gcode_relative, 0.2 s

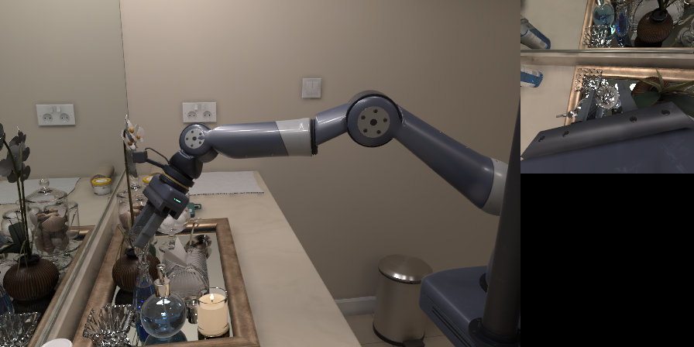R 213 759 1002, -20 58 -79, 94 34 1, 38. Camera -607 652 1363, 95 -16 -28, -16 -99 1

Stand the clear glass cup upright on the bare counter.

G91 G1 X0.6 Y0.3 Z10.1 A0.0 B0.0 C0.0 S33.4
